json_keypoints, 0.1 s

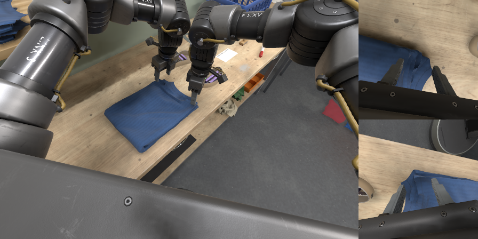R 537 29 220, -7 3 -100, -98 16 8, 56. L 641 201 218, 10 25 -96, 83 -55 -6, 62. Base. Head 12 57. Camera 118 14 686, 53 11 -84, 20 -98 0
{"right": {"points": [546.2, 25.5, 339.5, 574.7, 23.1, 216.9, 500.1, 35.5, 222.8]}, "left": {"points": [628.5, 171.3, 333.6, 674.6, 178.7, 215.7, 606.5, 223.8, 220.3]}, "base": [0.0, 0.0, 0.000], "head": [0.202, 1.000]}

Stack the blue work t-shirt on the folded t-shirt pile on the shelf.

{"right": {"points": [547.0, 26.1, 335.6, 572.5, 18.5, 212.6, 501.2, 43.6, 219.7]}, "left": {"points": [630.0, 171.2, 330.3, 674.0, 179.2, 211.7, 606.0, 224.2, 217.7]}, "base": [0.0, 0.0, -0.001], "head": [0.200, 1.000]}
